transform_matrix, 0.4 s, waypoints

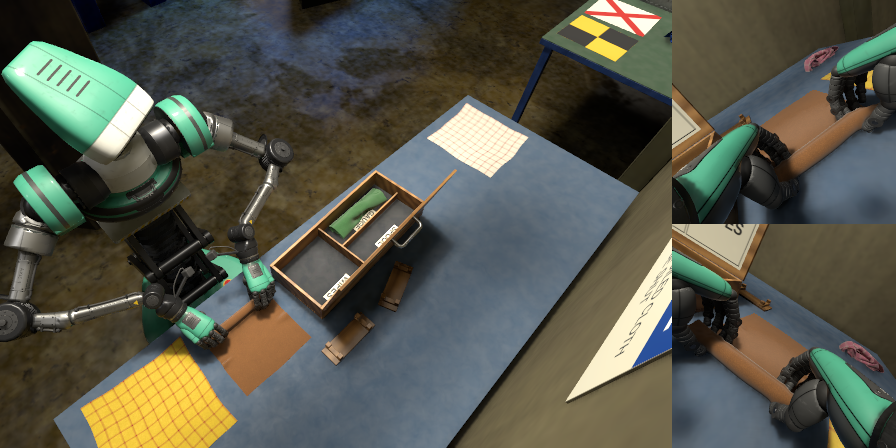R 498 -77 840, 17 22 -96, 96 17 21, 23, tips 16 24 125, 22 65 126, 4 60 127, -13 54 122, -27 56 110. L 499 60 840, 17 -22 -96, -96 18 -21, 26, tips 16 -23 124, 22 -65 126, 4 -62 127, -13 -56 122, -27 -57 110. Base. Camera 1047 -174 2069, -39 41 -82, 70 71 2
right matrix: -0.207 0.964 0.165 0.498 0.960 0.168 0.224 -0.077 0.188 0.205 -0.960 0.840; gripper: 0.023; thumb: 0.016 0.024 0.125; index: 0.022 0.065 0.126; middle: 0.004 0.060 0.127; ring: -0.013 0.054 0.122; little: -0.027 0.056 0.110
left matrix: -0.216 -0.962 0.166 0.499 -0.959 0.177 -0.223 0.060 0.185 -0.207 -0.961 0.840; gripper: 0.026; thumb: 0.016 -0.023 0.124; index: 0.022 -0.065 0.126; middle: 0.004 -0.062 0.127; ring: -0.013 -0.056 0.122; little: -0.027 -0.057 0.110
base: 0.000 0.000 0.000

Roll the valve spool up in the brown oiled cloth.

right matrix: -0.178 0.983 0.036 0.499 0.959 0.166 0.228 -0.076 0.218 0.075 -0.973 0.837; gripper: 0.009; thumb: 0.017 0.051 0.116; index: 0.020 0.051 0.122; middle: 0.005 0.049 0.123; ring: -0.013 0.053 0.122
left matrix: -0.190 -0.981 0.040 0.500 -0.959 0.177 -0.221 0.059 0.210 -0.080 -0.974 0.837; gripper: 0.011; thumb: 0.017 -0.048 0.117; index: 0.020 -0.052 0.121; middle: 0.005 -0.051 0.123; ring: -0.013 -0.055 0.122
